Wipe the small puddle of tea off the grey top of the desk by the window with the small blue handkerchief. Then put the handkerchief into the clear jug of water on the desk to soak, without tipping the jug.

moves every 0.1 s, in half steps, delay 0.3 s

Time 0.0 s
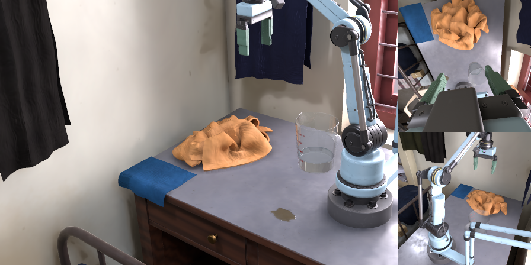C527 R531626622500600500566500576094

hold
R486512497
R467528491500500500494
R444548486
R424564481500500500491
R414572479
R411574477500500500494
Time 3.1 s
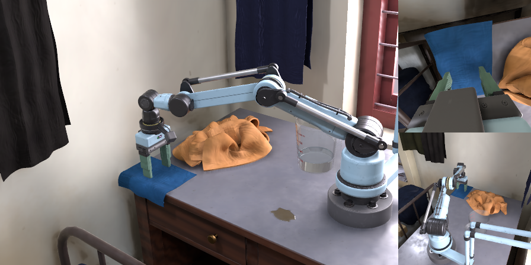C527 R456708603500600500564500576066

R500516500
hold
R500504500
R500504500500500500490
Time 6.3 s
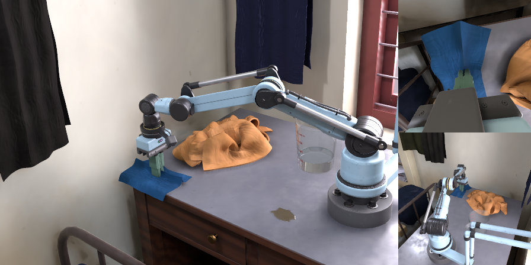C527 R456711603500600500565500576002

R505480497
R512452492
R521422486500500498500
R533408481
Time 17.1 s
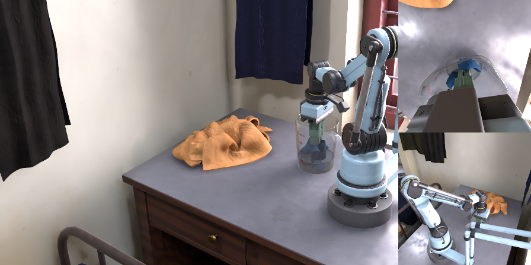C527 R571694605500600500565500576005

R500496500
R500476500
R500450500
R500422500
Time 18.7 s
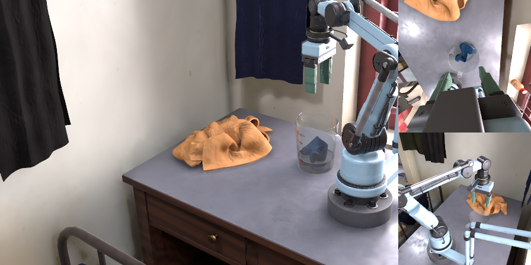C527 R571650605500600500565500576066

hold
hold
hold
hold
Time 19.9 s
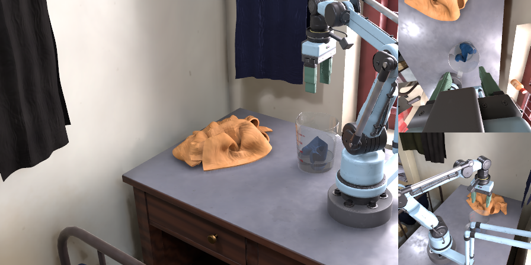C527 R571650605500600500565500576066

hold
hold
hold
hold
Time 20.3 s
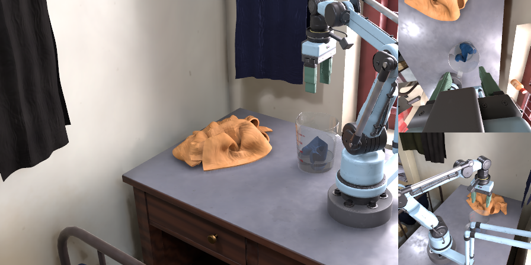C527 R571650605500600500565500576066

done
